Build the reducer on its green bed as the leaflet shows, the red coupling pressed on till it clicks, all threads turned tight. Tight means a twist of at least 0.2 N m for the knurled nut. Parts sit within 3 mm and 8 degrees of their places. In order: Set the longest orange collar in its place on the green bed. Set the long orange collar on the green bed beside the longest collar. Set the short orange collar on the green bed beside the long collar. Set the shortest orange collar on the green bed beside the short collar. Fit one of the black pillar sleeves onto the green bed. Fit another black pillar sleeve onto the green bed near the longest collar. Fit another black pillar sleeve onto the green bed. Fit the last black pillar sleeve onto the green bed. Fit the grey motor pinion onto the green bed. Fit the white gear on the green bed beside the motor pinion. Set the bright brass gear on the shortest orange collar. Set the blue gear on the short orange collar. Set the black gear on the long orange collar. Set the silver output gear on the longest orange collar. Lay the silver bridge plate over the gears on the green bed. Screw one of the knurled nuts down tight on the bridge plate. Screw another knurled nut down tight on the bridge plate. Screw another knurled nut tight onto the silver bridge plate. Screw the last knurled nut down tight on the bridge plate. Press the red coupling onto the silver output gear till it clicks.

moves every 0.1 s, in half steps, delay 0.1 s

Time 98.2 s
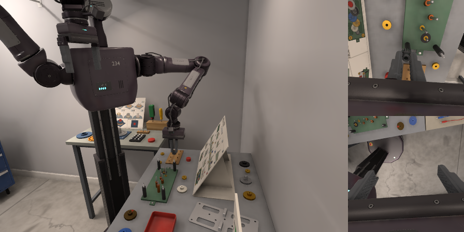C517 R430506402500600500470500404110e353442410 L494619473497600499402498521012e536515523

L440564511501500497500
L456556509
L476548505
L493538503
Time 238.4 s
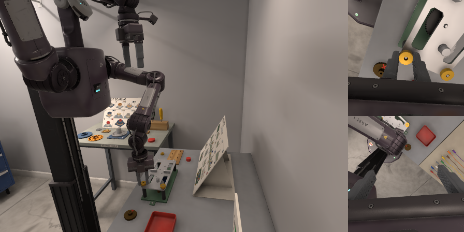C517 R465506419500600500554500416110e409443366 L458634430501600500600499504023e474528492

L496500501499610503500e500506504
L496500501499610503500e500500500
L496500501501608502500e499500498
L496502501501606502510
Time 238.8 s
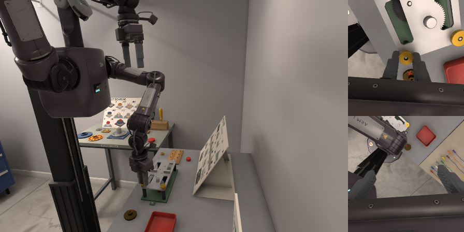C517 R465506419500600500554500416110e409443366 L458634430501600500570500429023e474528492

L496502501501596502509
L496500501501574502500
L499500503500524500500
L501498502500470500500
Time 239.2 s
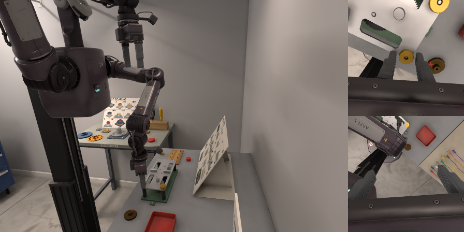C517 R465506419500600500554500416110e409443366 L458635430500600500516500401033e474523489

L499498503500428500500
L499498503500402500500
L499500503500392500500
L499500503499392498500
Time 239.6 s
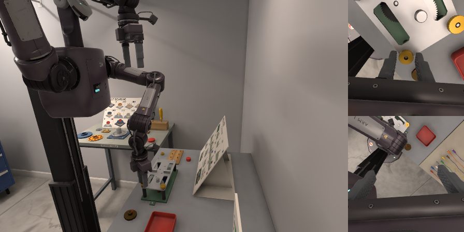C517 R465506420500600500554500416110e409442366 L458635430499600500568500426032e474528492

L499500503501392497500
L496498501500392500500
L496498501500390500500
L499500503500390500500
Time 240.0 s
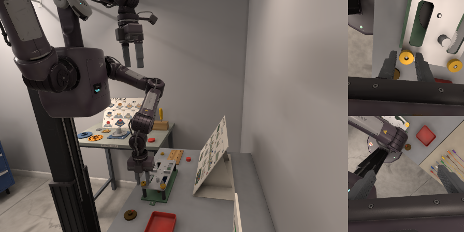C517 R465506419500600500554500416110e409443366 L458635430500600500600500500032e472536496

L499500503502392499500e492520507
L499498503502392499500e496510501
L498498501499390498500e500502500
L496500501499390498500e502494499
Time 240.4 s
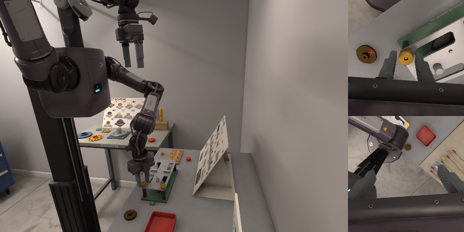C517 R465506420500600500554500416110e409443366 L458635430500600500567500575032e470542498

L496498501500392500500e499498498
L499498503500390500500e499502498
L499500503502390499500e499502498
L499498503502392499500e499500498
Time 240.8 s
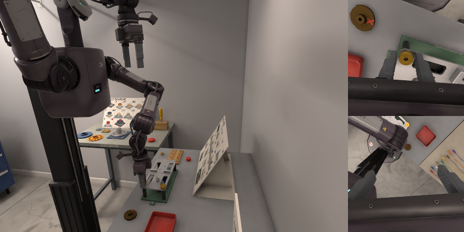C517 R465506419500600500554500416110e409443366 L458635430500600500489500599032e470541499

L498498501500390500500e502496499
L496500501499390498500e502498499
L497498503499392498500e498504501
L499498503500392500500e499500498
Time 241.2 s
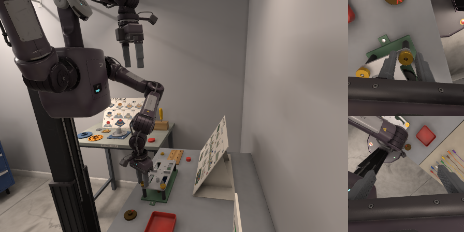C517 R465506419500600500554500416110e409443366 L458635430500600500419500559032e470541498

L499500503500390500500e501496497
L498500501500390500500e499502498
L498498501500390500500e499500498
L499498503500392500500e498502501
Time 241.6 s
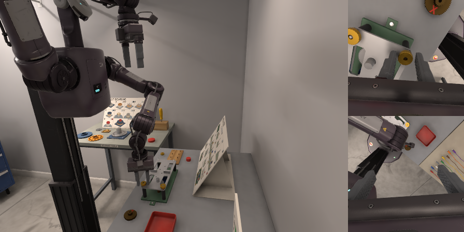C517 R465506419500600500554500416110e409443366 L458635430500600500401500490032e470541498

L499498503500392500500e498504501
L497500503500394500486
L496498501500416500500e493516505
L497498503500444500500
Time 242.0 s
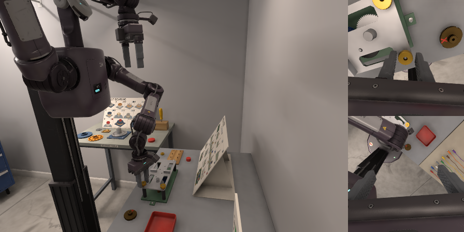C517 R465506419500600500554500416110e409443366 L458635430500600500446500416032e469543499

L499498503500470500500
hold
hold
hold
